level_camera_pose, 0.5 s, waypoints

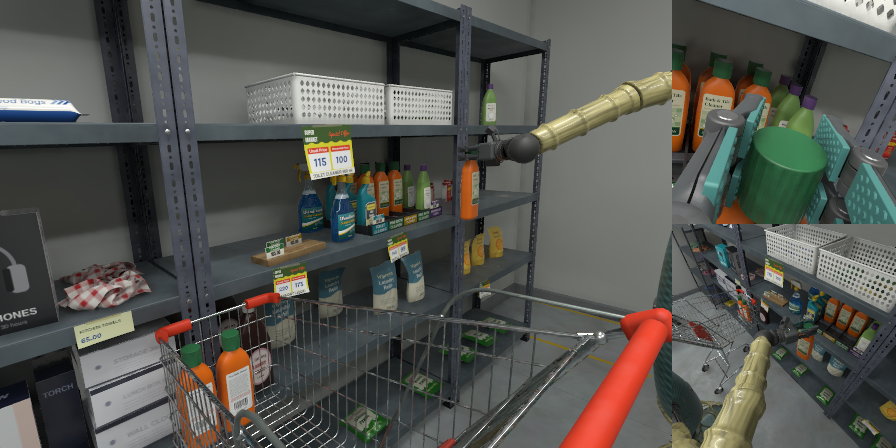R 465 48 1362, -41 6 91, 91 0 41, 38. Base. Camera 709, -1 21 98, 100 4 0
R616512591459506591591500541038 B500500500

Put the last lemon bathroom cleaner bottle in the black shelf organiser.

R582513627464506593593500536029
